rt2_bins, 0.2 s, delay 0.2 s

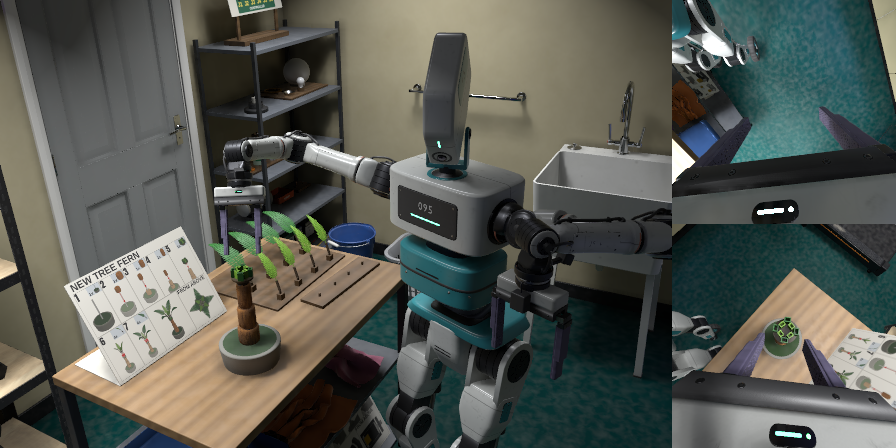R 503 -317 320, 26 33 -91, 79 -62 0, 71. L 309 429 287, 0 0 -100, 0 100 0, 128. Base. Camera 1244 1037 1069, -56 -72 -41, -78 63 -4

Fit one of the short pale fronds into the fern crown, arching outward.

0 94 99 112 115 135 169 131 128 128 128 128 128 128 0 128 128 128
